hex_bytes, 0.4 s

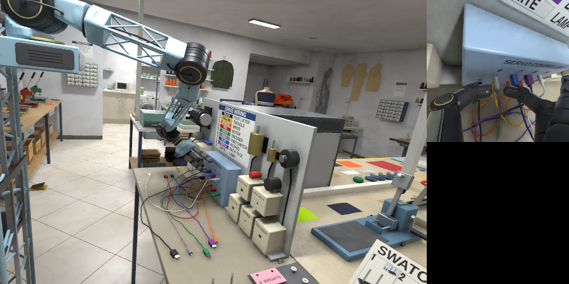R -10 437 1197, 74 66 -11, 21 -39 -90, 20, tips 0 -23 158, 30 124 157, 0 20 160, -30 123 159. Base. Camera 565, 3 24 97, 99 -11 0

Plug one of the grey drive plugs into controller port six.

7D77FD7FF7F776A7FCDE9800800800800800800800800800800800800800800800
